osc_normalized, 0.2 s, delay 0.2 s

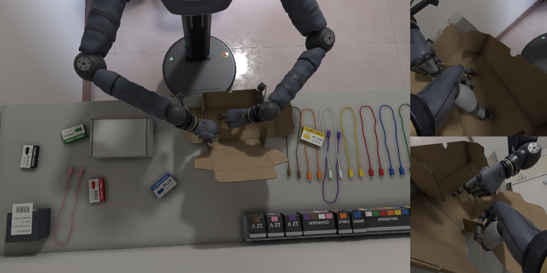R 588 -9 863, 39 1 -92, -1 100 1, 0, tips 16 38 106, 19 51 108, 6 44 67, -10 41 58, -21 40 53. L 512 111 812, 1 1 -100, 10 99 1, 72, tips 16 11 122, 17 -108 123, 7 -43 74, -10 -40 66, -21 -39 59. Base. Camera 712 -42 1778, -14 2 -99, 9 100 1

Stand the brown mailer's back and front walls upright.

[-0.007, 0.001, -0.007, 0.000, 0.000, 0.000, 1.00, 0.000, 0.000, 0.000, 0.000, 0.000, 0.000, 0.000, 0.000, 0.000, 0.000, 0.000, 0.000, 0.000, 0.000, 0.000, -0.005, 0.068, 0.210, -0.055, 0.013, 0.016, -0.38, -0.006, 0.005, 0.002, 0.000, 0.000, 0.000, 0.000, 0.000, 0.000, 0.000, 0.000, 0.000, 0.000, 0.000, 0.000, 0.000, 0.000, 0.000]
